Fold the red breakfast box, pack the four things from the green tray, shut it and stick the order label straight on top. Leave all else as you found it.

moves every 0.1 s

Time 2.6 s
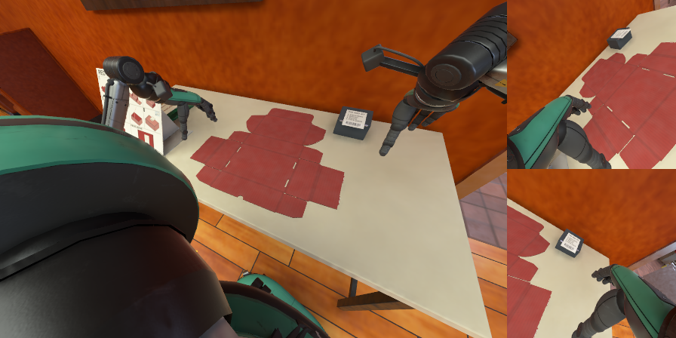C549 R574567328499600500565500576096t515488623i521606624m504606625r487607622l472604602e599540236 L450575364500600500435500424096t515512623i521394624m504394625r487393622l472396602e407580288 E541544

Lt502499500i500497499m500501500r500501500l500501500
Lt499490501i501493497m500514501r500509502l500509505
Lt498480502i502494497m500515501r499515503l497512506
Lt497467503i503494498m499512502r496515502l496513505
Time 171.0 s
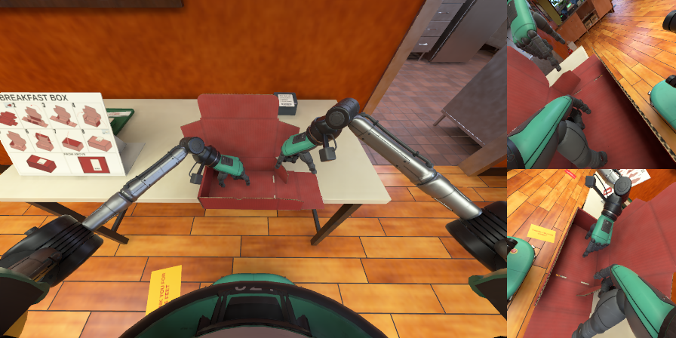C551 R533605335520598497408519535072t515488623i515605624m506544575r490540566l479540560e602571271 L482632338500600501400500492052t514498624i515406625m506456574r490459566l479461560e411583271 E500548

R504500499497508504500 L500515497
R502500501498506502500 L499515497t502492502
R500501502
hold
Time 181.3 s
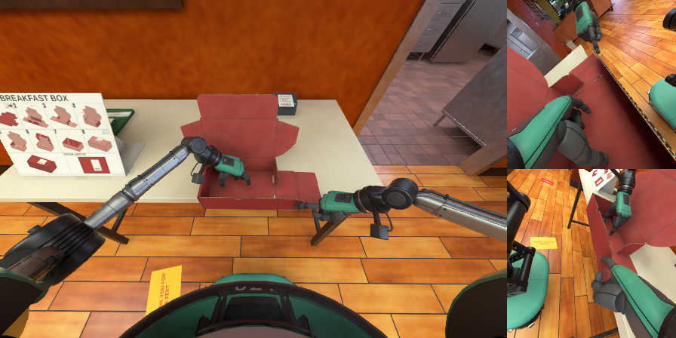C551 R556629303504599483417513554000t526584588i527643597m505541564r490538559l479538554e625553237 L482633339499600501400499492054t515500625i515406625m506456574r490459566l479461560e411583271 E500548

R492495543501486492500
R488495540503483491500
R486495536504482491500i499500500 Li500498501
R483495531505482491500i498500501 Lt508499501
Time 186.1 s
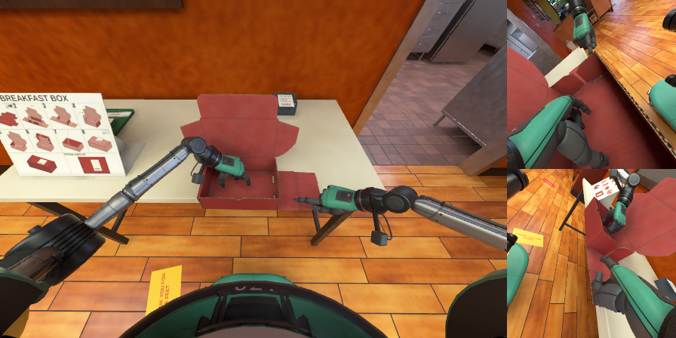C551 R559634310497599510413493549000t526584588i527643597m505541564r490538559l479538554e625551233 L482633339499600501400499492054t515501624i515407625m506456574r490459566l479461560e411583271 E500548

R510513482506510511500 Li501502500
R508512486505508509500e502490489
R507511489504507507500e496516470
R507510489503506507500e490531453
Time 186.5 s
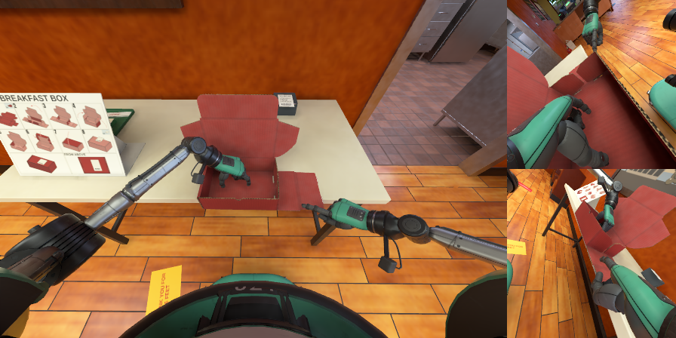C551 R563638303486597519421477558000t526584588i527643597m505541564r490538559l479538554e627545228 L482633338499600501400499492054t515501624i515406625m506456574r490459566l479461560e411583271 E500548

R509510488504507507500
R511512484505509509500 Li500502501
R513515480506511512500
R514517478507512513500
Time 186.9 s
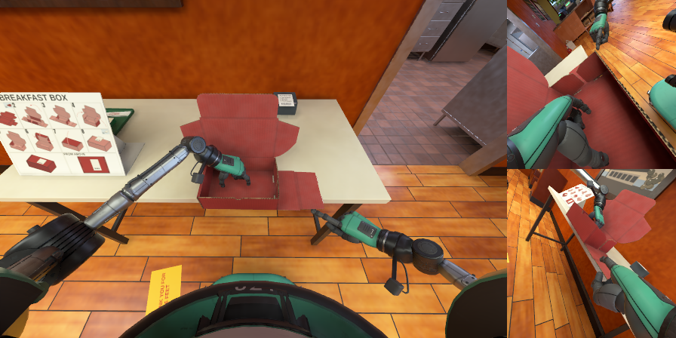C552 R568643296477593528433464565000t526584588i527643597m505541564r490538559l479538554e614562201 L482632338499600501400499492054t515501624i515406626m506456574r490459566l479461560e411583271 E500548

R511515481507511511500
R506510489504506506500
R501504498501502502500 Lt507495500
Li501501500
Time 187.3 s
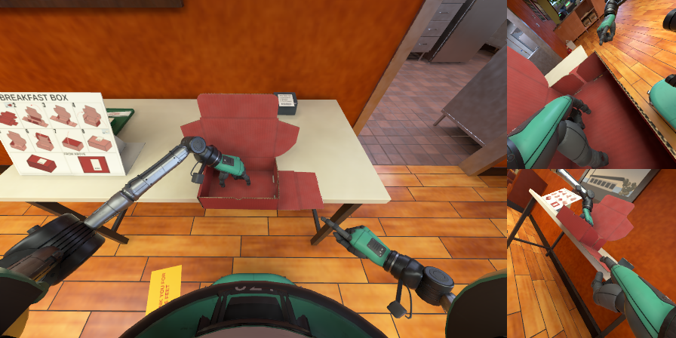C551 R571647290470588537444453568000t526584588i527643597m505541564r490538559l479538554e599571189 L482632338499600501400499492054t515500624i515406626m506456574r490459566l479461560e411583271 E500548

hold
hold
Li500502500
Re496503499 Lt506495501
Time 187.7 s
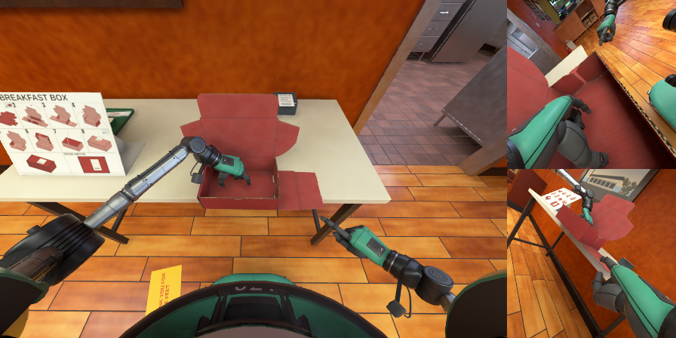C551 R571647290470588537444453568000t526584588i527643597m505541564r490538559l479538554e600571189 L482632338499600501400499492054t515500624i515405625m506456574r490459566l479461560e411583271 E500548

Re488508496
R500500502e480513494
Re477515494 Lt506496502
R499511504e474521500
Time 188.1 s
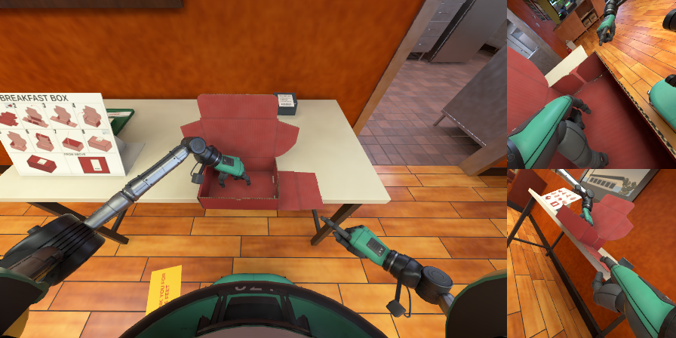C551 R571648291470588537444453568000t526584588i527643597m505541564r490538559l479538554e593576188 L482633338499600501400499492054t515501624i515406625m506456574r490459566l479461560e411583271 E500548

R497531509e477528512
R495534514
R494519518
R494503520
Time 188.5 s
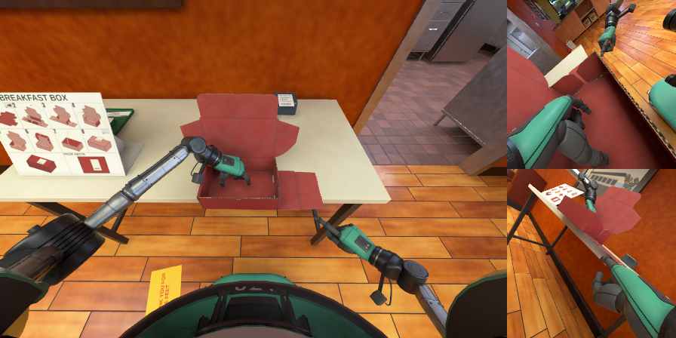C552 R569658296470588536445453568000t526584588i527643597m505541564r490538559l479538554e586585193 L482632338499600501400499492054t515501625i515406625m506456574r490459566l479461560e411583271 E500548

R494499520
R494498520 Li500501501
R494498520
R495494516 Lt506496500
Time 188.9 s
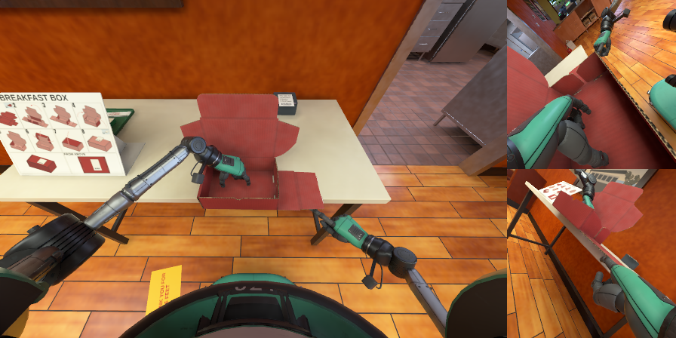C551 R566657304470588536444453569000t526584588i527643597m505541564r490538559l479538554e588588199 L482632338499600501400499492054t515500625i515406626m506456574r490459566l479461560e411583271 E500548

R497486509
R498478504
R498473503i499501499e514487494
R493466506499500499500e520483497
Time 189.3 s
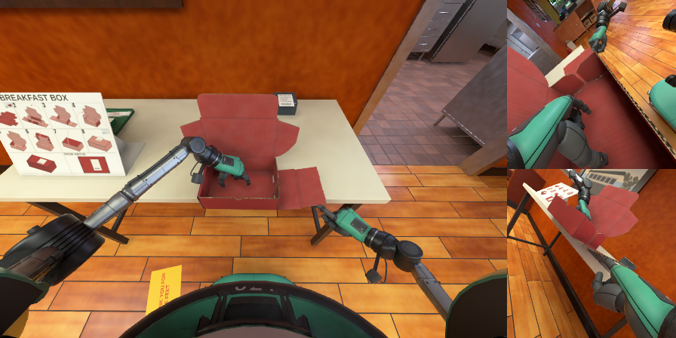C551 R566647306471588536444453569000t526584588i527643597m505541564r490538559l479538554e592585199 L482632338499600501400499492054t515500624i515406626m506456574r490459566l479461560e411583271 E500548

R486458509498500498500e528478500 Li501501500
R478453509496500497500i499502499 Lt507496501
R470453507493500495500i500502498e540469516
R464456506491499494500i501503497e527483521 Li501500500
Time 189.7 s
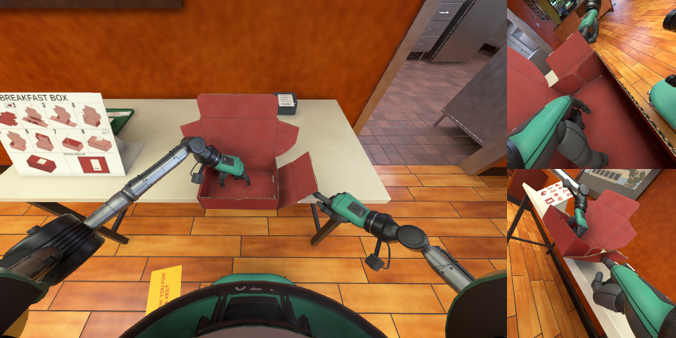C551 R556628309476592530441462571000t526584588i525643598m505541564r490538559l479538554e606574201 L482632338499600501400499492054t515501624i515406626m506456574r490459566l479461560e410583271 E500548

R461460507490499493500i503503497e507506523
R462467509489499491500i504503496e496522531 Li500500499
R463472511489498490500i505503495e494526544
R465481512488496489500e493525557
